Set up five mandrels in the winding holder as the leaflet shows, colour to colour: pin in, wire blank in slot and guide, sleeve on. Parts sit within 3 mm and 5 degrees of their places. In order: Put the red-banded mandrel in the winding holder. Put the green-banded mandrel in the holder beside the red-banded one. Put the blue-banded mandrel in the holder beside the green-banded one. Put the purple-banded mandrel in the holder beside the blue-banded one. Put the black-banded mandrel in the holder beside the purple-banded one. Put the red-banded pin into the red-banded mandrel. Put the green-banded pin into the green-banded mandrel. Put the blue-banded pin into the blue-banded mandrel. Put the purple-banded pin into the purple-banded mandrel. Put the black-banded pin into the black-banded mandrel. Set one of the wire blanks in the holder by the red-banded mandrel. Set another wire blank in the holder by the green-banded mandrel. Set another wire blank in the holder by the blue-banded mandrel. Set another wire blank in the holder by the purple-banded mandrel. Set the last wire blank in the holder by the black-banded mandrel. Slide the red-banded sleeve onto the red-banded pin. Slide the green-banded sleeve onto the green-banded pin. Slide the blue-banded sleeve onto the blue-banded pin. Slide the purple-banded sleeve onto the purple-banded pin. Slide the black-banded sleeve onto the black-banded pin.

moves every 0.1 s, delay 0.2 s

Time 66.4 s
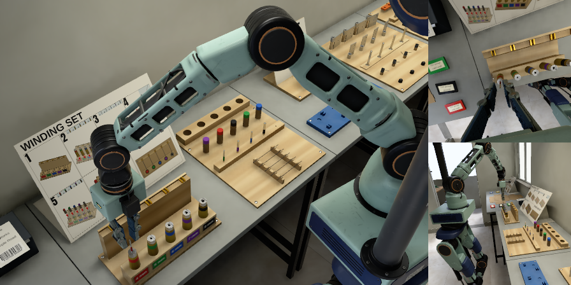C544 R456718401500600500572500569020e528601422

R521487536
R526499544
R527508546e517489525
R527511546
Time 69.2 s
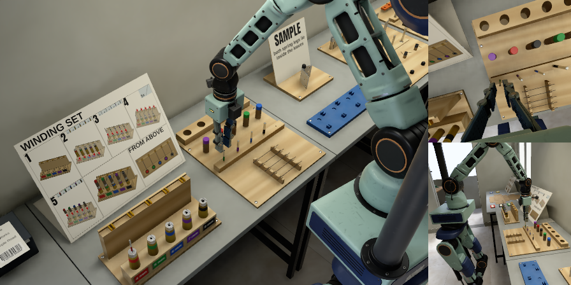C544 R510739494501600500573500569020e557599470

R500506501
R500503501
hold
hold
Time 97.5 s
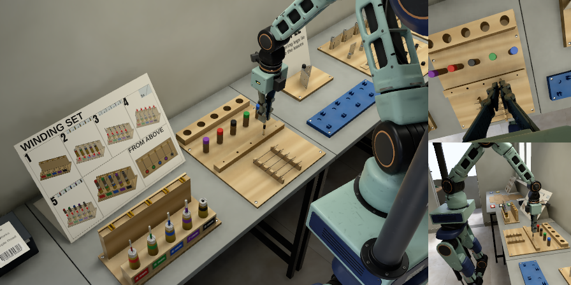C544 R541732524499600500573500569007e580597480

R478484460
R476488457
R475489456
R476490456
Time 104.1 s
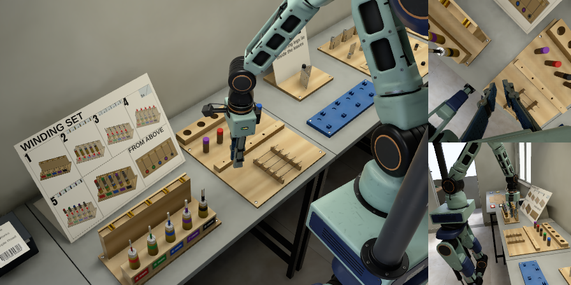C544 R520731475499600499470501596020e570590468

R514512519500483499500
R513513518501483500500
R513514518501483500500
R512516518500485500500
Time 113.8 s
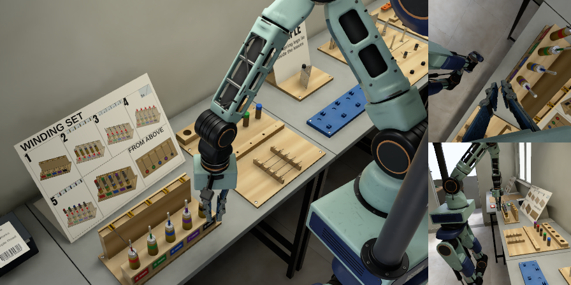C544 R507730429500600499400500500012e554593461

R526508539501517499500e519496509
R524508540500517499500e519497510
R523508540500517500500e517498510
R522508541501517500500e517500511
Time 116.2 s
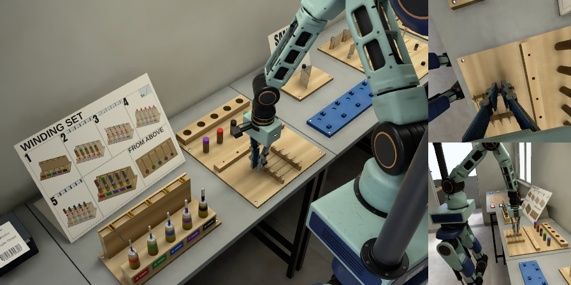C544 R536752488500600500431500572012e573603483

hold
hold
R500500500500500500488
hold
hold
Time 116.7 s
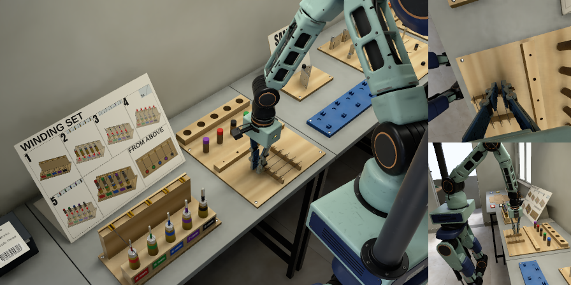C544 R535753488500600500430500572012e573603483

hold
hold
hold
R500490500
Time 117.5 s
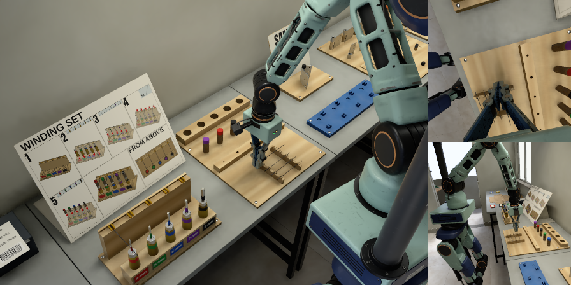C544 R535745486500600500428500570000e577598480

R491473467499483499500
R488478464499482499500
R486481462499482500500
R484483462499482500500
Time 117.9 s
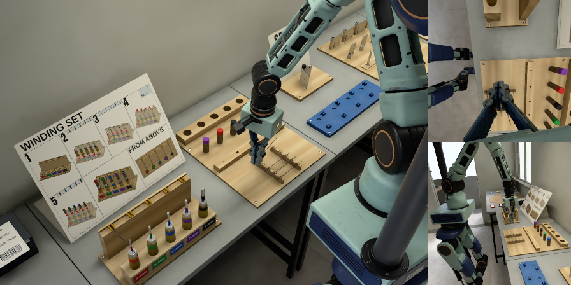C544 R532732473500600501413500549000e580589471

R482484463499483500500
R478484463499483500500e493497494
R477485463499482500500
R476486465499482500500
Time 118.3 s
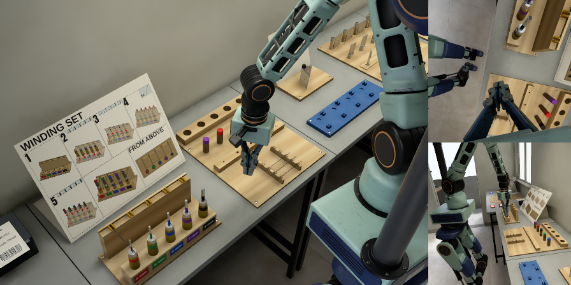C544 R524724457500600500403500525000e577585465

R474487466499483500500
R472487466499482500500
R472488467500483500500
R471489468500483500500
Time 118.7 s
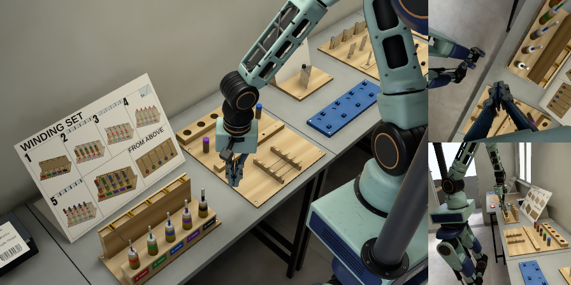C544 R513718441501600500400501497000e571586463

R469490469499482500500
R468492470499483500500
R468494470500483501500
R467497471500483501500
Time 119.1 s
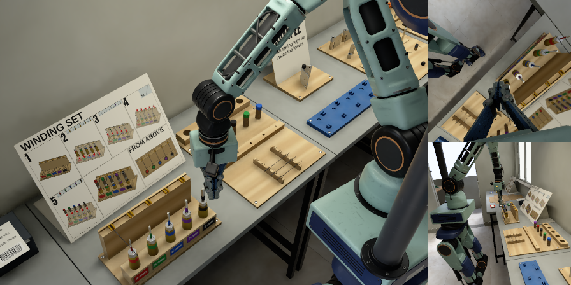C544 R500714427501600500405501470000e559590462

R466500472500483501500
R466506473500482500500e466525496
R467512474500482500500
R472523479499484501500
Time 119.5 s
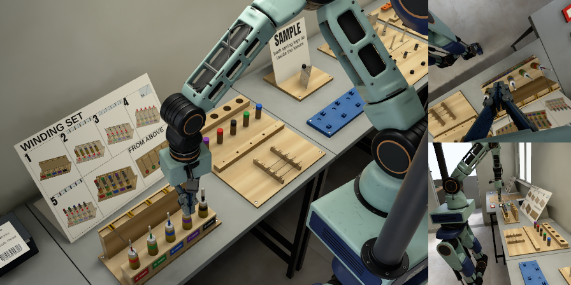C544 R485714414501600500416501446000e545599459

R479531484499487501500
R488529492500492502500
R495522497
R499511500500500501500
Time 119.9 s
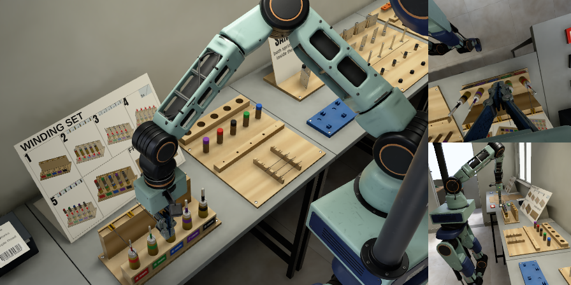C544 R476726407501600500428501430000e533611456

R500504500
hold
hold
R495501499500501500500
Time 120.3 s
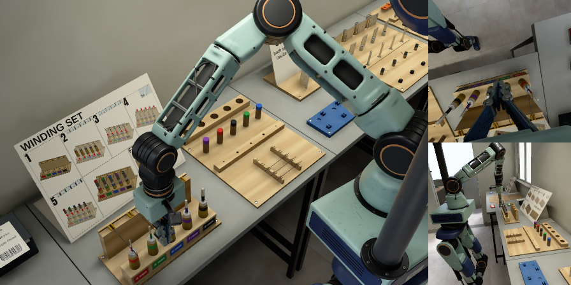C544 R475729407501600500428500430000e531612456

R491503498
R491505498500501500500
R494504499
R497503499
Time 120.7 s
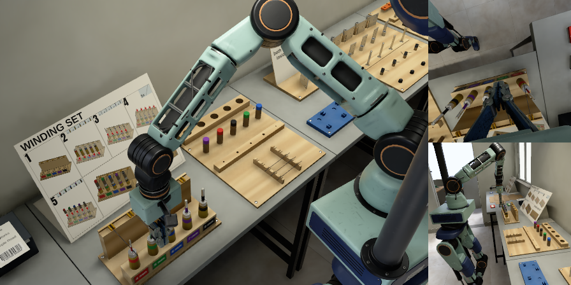C544 R472730406501600500428501431000e529614455

R499504500
R500504500
R500504500
hold
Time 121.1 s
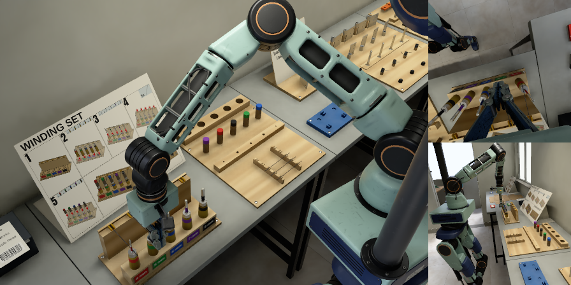C544 R472731406501600500427500431000e529615454

R500501500
hold
hold
R500501500500500500510
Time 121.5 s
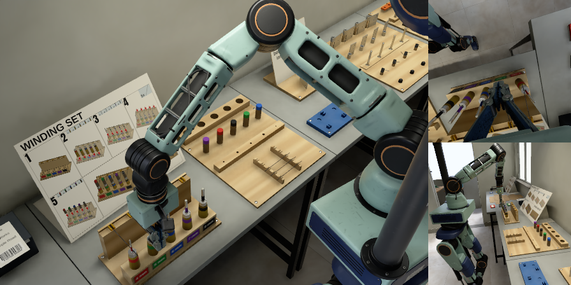C544 R472732406500600500427500431000e528616454

R500501500500500500506
hold
hold
hold
hold
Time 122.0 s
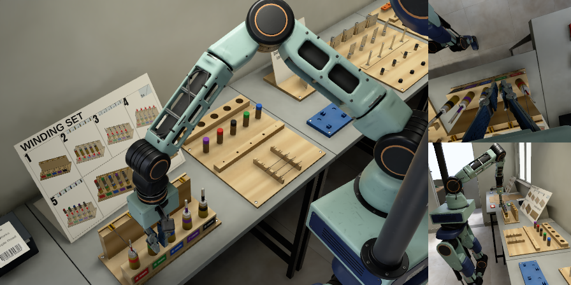C544 R472732406500600500427500431012e528616454

R500488500
R503477501500501500500
R514475506500506500500e517481507
R525481510500512500500
R533492516500516500500
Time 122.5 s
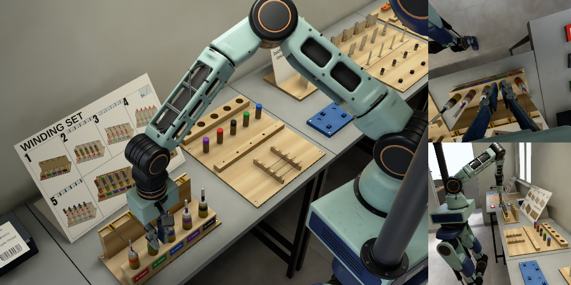C544 R473726406500600500426500433012e533610456

R536502519500518499500
R537508523499520499500
R535509525500519499500
R535509527500519499500
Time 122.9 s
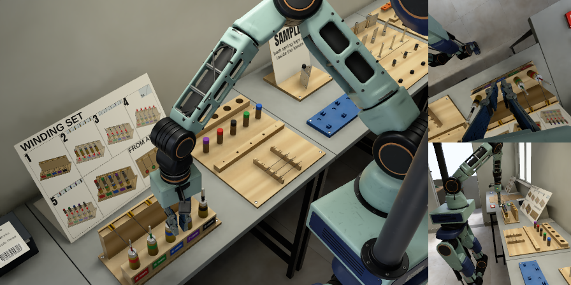C544 R487724414500600500412500453012e544600459

R533508528500519500500
R531509530500519500500e522489508
R530509530500518499500
R529509532500519499500
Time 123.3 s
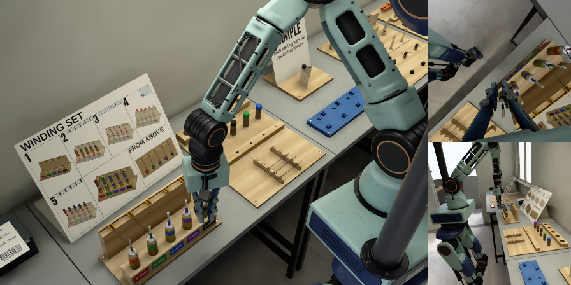C544 R502728426499600500402499481012e554594462

R527508533500519499500
R527509534500518499500
R526509536501519500500
R525509536501519500500
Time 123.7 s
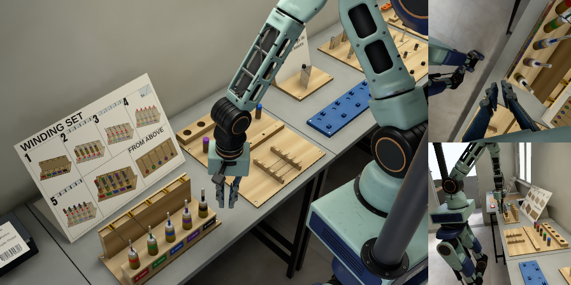C544 R515731440500600499401500510012e562591465

R524508535500518500500
R523508536500518499500
R523509538501519499500
R522509537501519500500
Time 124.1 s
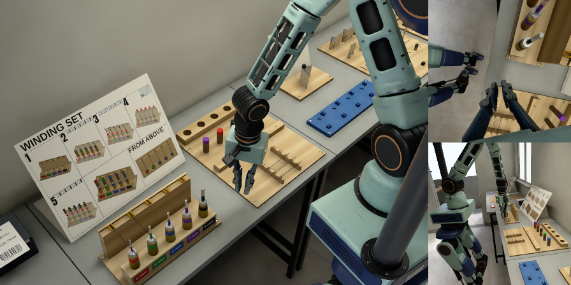C544 R526736456500600499408500538012e570590468

R521509537500519500500
R520511538500518500500e515509516
R518514536501516500500e512511516
R514516527501510499500e504512514
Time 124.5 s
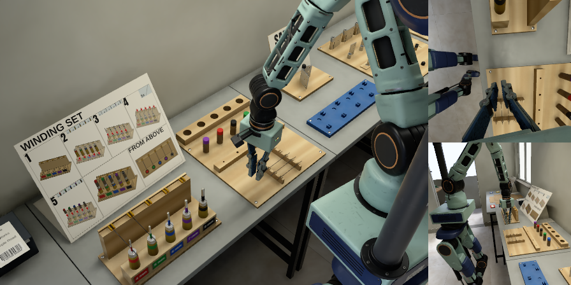C544 R535740473500600499423501563012e576592474

R509517517e497512511
R504511508e495507505
hold
hold
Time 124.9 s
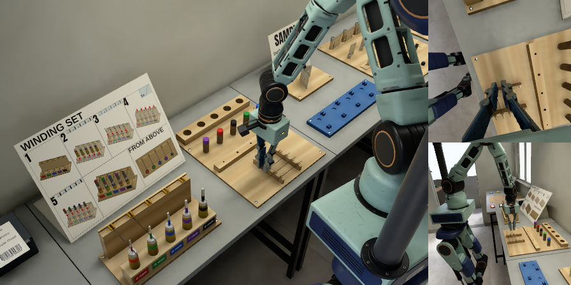C544 R540747483501600499431501572012e577598480

hold
R499506500500500501500
R499511499
R499512499
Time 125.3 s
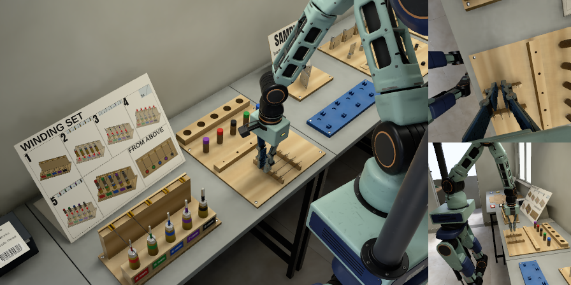C544 R540747483500600500431501572012e576598480

R500510500
R500507500501499500500
R500504500
R499502500
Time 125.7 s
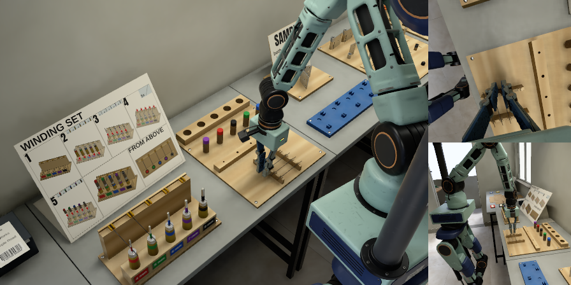C544 R540752483500600499431500572012e572601480

hold
hold
hold
R500500500500500500488
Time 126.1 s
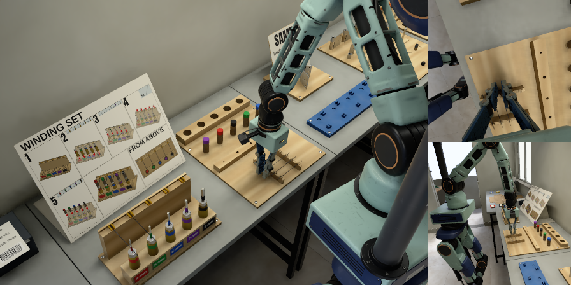C544 R540753483500600500430500572012e571601480

hold
hold
hold
hold
hold
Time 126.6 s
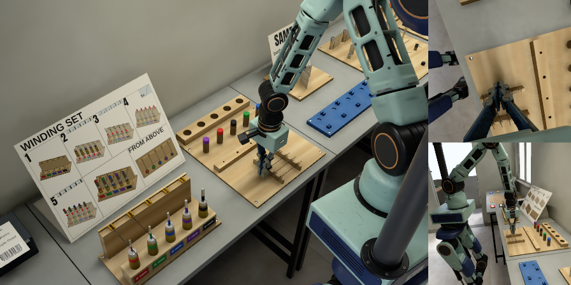C544 R540753483500600500430500572000e571601480

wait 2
R501490500
R500479499
R497471495500494500500
R493468491499488500500
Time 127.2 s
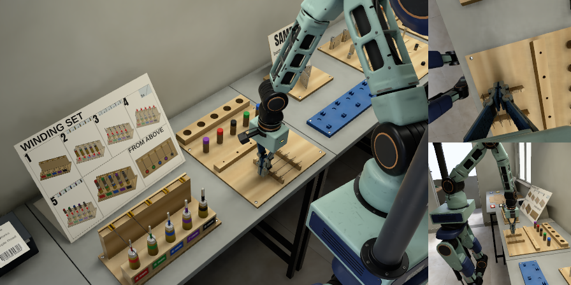C544 R540750483500600500430500572000e575598479

R487469486499485500500
R483473480499484500500
R480478476500483500500
R478480474500482500500
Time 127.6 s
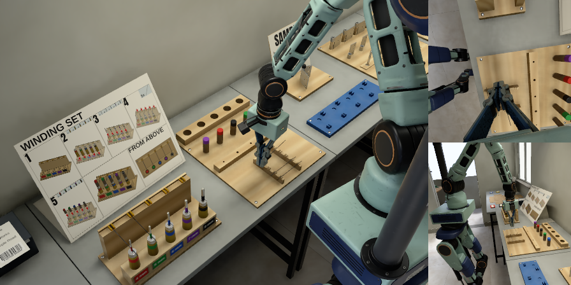C544 R536736478499600500419499558000e581590473

R477482473499482500500
R478484474499482500500
R477485473500482500500
R478485473500483500500
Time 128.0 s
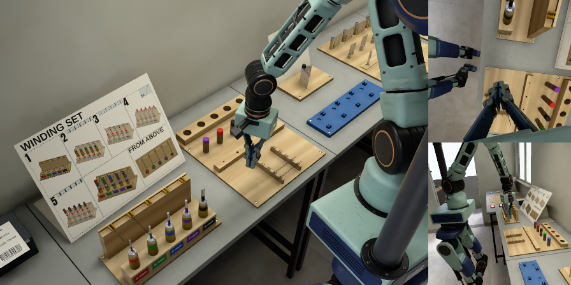C544 R526727467500600500406500534000e579587469

R477485472499483500500e492501499
R476486472499483500500e491503501
R476487472500482500500
R476487472500482500500
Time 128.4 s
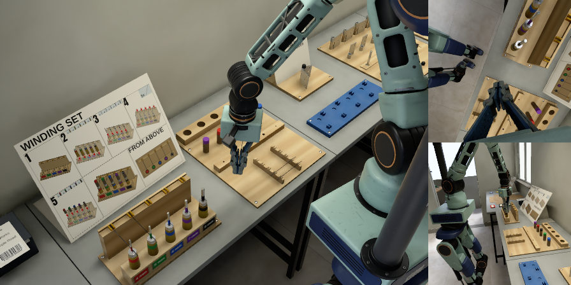C544 R517720455500600500400500508000e575587467

R477488471500482500500
R476490471499483500500
R476492471499483500500
R476494471500483500500
